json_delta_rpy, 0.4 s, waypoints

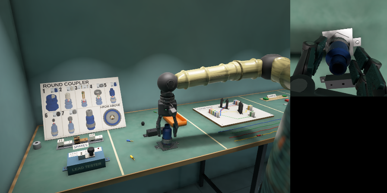R 657 -222 76, 0 -1 -100, 71 71 -1, 57. Camera 127 358 496, 72 -62 -31, -65 -76 -2

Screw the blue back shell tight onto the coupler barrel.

{"arm": {"position": {"x": -0.3, "y": 0.6, "z": 0.2}, "rotation": {"roll": 0.2, "pitch": 0.3, "yaw": 47.4}}}
